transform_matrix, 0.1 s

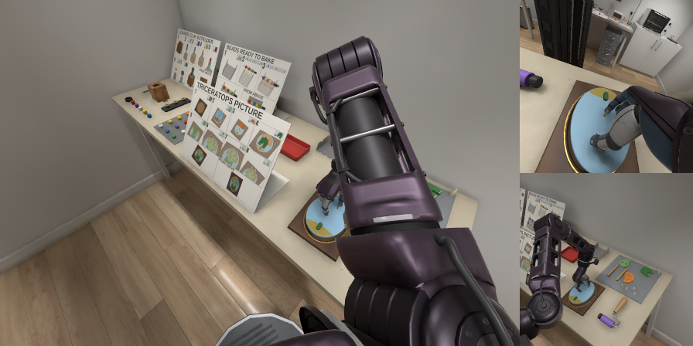R 304 -375 52, -31 -10 -95, -8 99 -8, 28, tips 13 11 104, 12 67 105, 5 37 55, -8 35 49, -18 35 44. Base. Camera 122 -39 552, 60 -30 -74, -45 -89 0
matrix: -0.948 -0.083 -0.306 0.304 -0.053 0.993 -0.105 -0.375 0.313 -0.083 -0.946 0.052; gripper: 0.028; thumb: 0.013 0.011 0.104; index: 0.012 0.067 0.105; middle: 0.005 0.037 0.055; ring: -0.008 0.035 0.049; little: -0.018 0.035 0.044
base: 0.000 0.000 0.000

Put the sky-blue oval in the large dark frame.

matrix: -0.949 -0.082 -0.303 0.304 -0.052 0.993 -0.106 -0.376 0.310 -0.085 -0.947 0.052; gripper: 0.014; thumb: 0.013 0.018 0.104; index: 0.014 0.059 0.104; little: -0.018 0.034 0.044
